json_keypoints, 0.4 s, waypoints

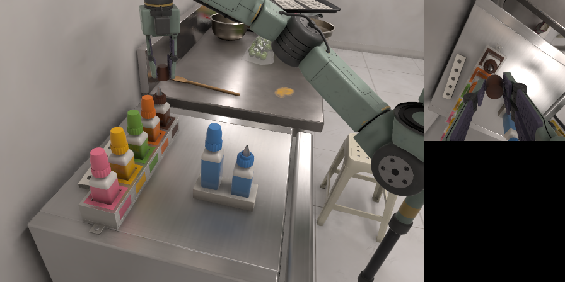R 805 -94 212, -1 1 -100, -85 -52 1, 30. Base. Camera 503 600 538, 19 -79 -58, -96 -26 5
{"arm": {"points": [806.9, -95.4, 332.0, 826.4, -81.4, 211.8, 784.1, -107.4, 212.2]}, "base": [0.0, 0.0, 0.000]}

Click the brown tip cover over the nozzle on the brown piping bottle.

{"arm": {"points": [821.1, -102.2, 324.3, 829.5, -97.2, 204.3, 812.5, -107.6, 204.3]}}
